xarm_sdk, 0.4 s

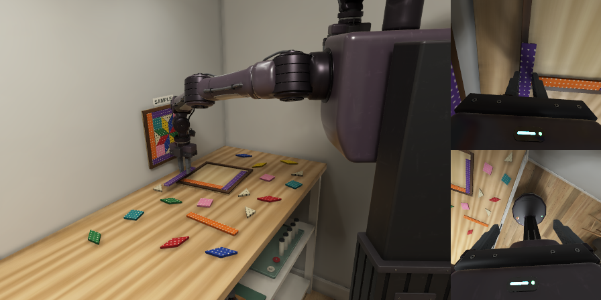R 307 27 471, 0 0 -100, 0 -100 0, 110. L 478 602 47, -1 0 -100, -40 -92 0, 24. Base. Camera -629 341 528, 94 7 -33, 6 -100 -4
right.set_servo_cartesian([307.0, 26.7, 471.2, 179.9, 0.1, 0.0])
right.set_gripper_position(850)
left.set_servo_cartesian([478.1, 601.7, 47.3, 180.0, 0.4, -23.6])
left.set_gripper_position(187)
base.move(0.0, 0.0, 0.0)

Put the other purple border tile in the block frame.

right.set_servo_cartesian([307.3, 26.8, 471.1, 179.9, 0.2, 0.0])
left.set_servo_cartesian([478.5, 601.7, 47.1, 179.9, 0.3, -23.6])
left.set_gripper_position(2)
base.move(76.8, -42.2, 0.0)
